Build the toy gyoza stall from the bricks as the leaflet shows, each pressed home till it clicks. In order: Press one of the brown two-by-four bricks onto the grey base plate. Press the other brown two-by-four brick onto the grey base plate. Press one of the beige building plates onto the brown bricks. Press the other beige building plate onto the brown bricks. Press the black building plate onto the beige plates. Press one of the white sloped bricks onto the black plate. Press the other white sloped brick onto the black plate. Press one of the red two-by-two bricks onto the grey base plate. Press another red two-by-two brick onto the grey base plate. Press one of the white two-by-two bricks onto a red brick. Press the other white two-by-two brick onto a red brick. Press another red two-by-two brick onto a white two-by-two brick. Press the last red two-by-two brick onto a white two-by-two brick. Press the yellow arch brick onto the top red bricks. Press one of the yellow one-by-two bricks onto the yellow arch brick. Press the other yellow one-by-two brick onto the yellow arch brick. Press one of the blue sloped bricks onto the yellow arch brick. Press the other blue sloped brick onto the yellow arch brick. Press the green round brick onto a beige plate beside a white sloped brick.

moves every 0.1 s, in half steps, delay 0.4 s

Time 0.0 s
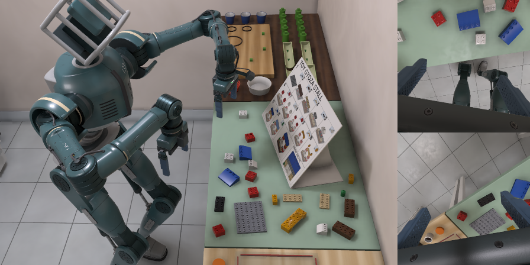C540 R466763520500600500546500589110e413719466 L508764587500600500454500411110e499719662

hold
R500496500 L500496500
R500486500e500486500 L500486500e500486500
R500472500e500470500 L500472500e500470500
R500460500e500460500 L500460500e500460500
R500450500e500456500 L500450500e500456500
R500448500e501454501 L500448500e501454499
R500452500e500454500 L500452500e500454500
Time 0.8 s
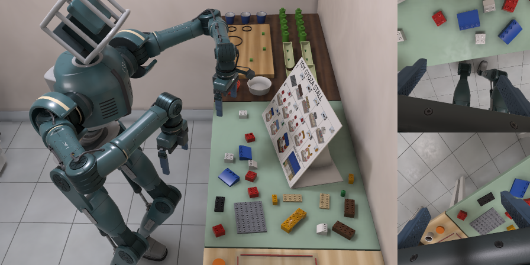C540 R466760519500600500546500589110e413718466 L508761587500600500454500411110e499718662

R500458500e500456500 L500458500e500456500
R500458500e500456500 L500458500e500458500
R500458500e500456500 L500458500e500458500
R500458500e500458500 L500458500e500456500
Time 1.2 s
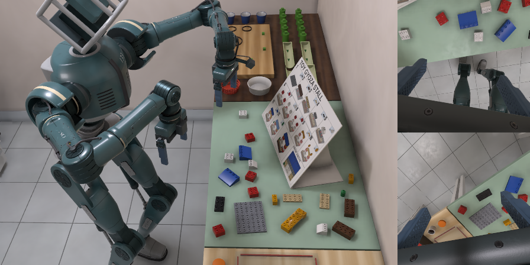C540 R466749519500600500546500589110e413708466 L508751587500600500454500411110e499709662

R500458500e500458500 L500458500e500456500
R500458500e500458500 L500458500e500458500
R500460500e500460500 L500460500e500460500
R500470500e500464500 L500470500e500464500
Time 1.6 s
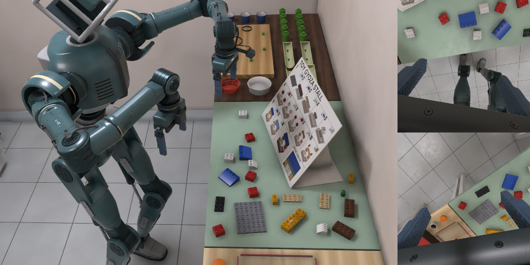C540 R466740519500600500546500589110e413698466 L509741587500600500454500411110e499699662

R500484500e499476499 L500484500e501476501
hold
hold
L500500500
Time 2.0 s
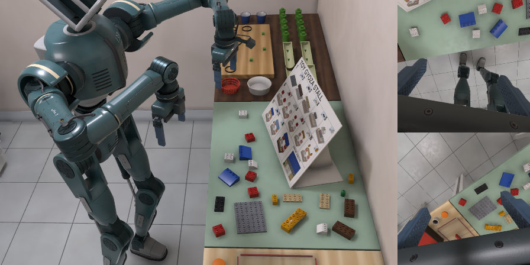C540 R466731519500600500546500589110e413689466 L509732587500600500454500411110e499690662

hold
hold
R471502475500510500500
R442504448500522500500
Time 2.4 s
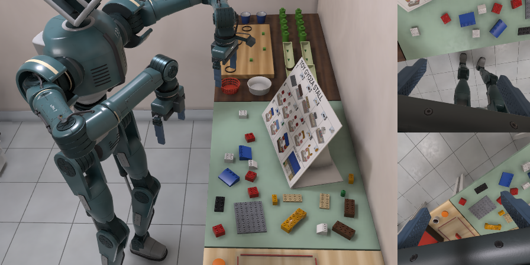C540 R466730519500600500546500589110e413686466 L508731587500600500454500411110e499687662

R418506426500536500500
R405508414500546500500
R399508408500556500500
R399508408499562501500
R401508410500566503500
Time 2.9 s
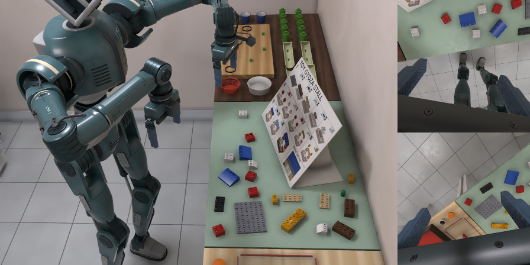C540 R460730514500600500553500585110e406687462 L509731587500600500454500411110e499687662

R402508411501568501500
R402508414500568500500
R403508415499568501500
R403506413499568501500
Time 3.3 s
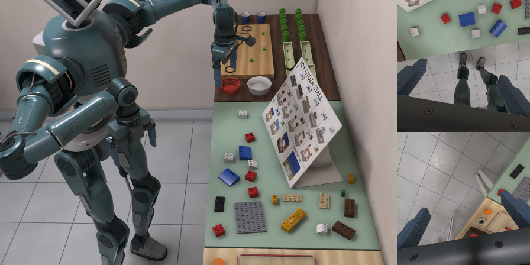C540 R438732495501600500582500557110e375691455 L508731587500600500454500411110e499687662

R402506411499566501500e397524554 Le500500500
R399508411500562503500
R400508413501558501500
R409508418500548500500
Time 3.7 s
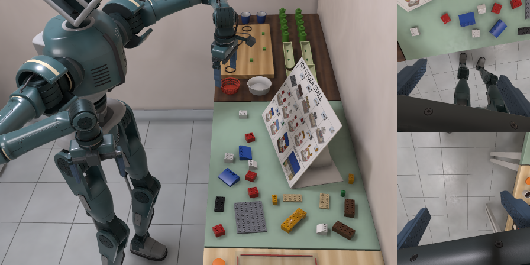C540 R417734476501600500600499508110e344695461 L508731587500600500454500411110e499687662

R421508429499536501500e457492538
R439504445499522501500e471482528
R459502462499512501500e481484518
R479500478e490490507
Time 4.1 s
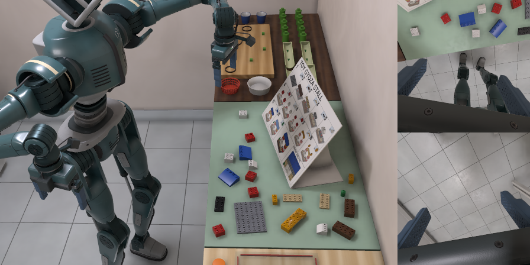C540 R395735456500600501592500461110e324699474 L508731587500600500454500411110e499687662

Re497496503
hold
R501500501500500500500
hold
